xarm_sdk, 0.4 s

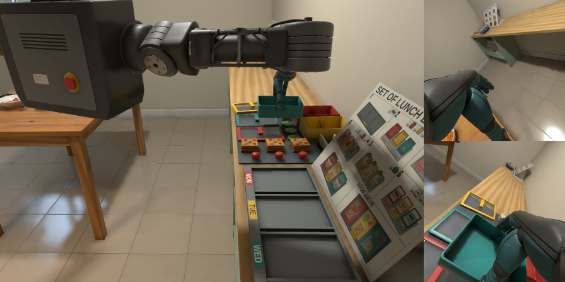R 486 -440 122, 0 0 -100, 95 32 0, 96, tips 15 -16 121, 21 106 124, 4 105 126, -12 105 122. L 381 381 237, 0 0 -100, -100 0 0, 96, tips 15 12 123, 21 -106 124, 4 -106 125, -13 -107 122. Base. Camera -595 -656 495, 81 37 -44, 40 -91 -3
right.set_servo_cartesian([485.8, -439.9, 121.8, -179.8, -0.1, 108.6])
right.set_gripper_position(850)
right.move_thumb(14.9, -15.9, 121.1)
right.move_index(21.0, 106.4, 123.6)
right.move_middle(4.4, 105.1, 125.6)
right.move_ring(-12.2, 104.7, 121.6)
left.set_servo_cartesian([380.7, 381.4, 237.2, 180.0, 0.0, -90.0])
left.set_gripper_position(850)
left.move_thumb(15.0, 12.0, 123.1)
left.move_index(21.1, -105.7, 124.2)
left.move_middle(4.0, -106.2, 125.3)
left.move_ring(-12.6, -106.9, 121.5)
base.move(0.0, 0.0, 0.0)

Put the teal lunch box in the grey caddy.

right.set_servo_cartesian([485.4, -439.6, 121.7, -179.8, -0.1, 108.6])
right.set_gripper_position(812)
right.move_thumb(13.2, -3.0, 124.0)
right.move_index(21.1, 95.8, 127.2)
right.move_middle(4.7, 98.8, 126.5)
right.move_ring(-11.7, 99.7, 122.7)
left.set_servo_cartesian([380.3, 381.8, 237.3, 180.0, 0.0, -90.0])
base.move(-13.6, 33.5, -10.6)
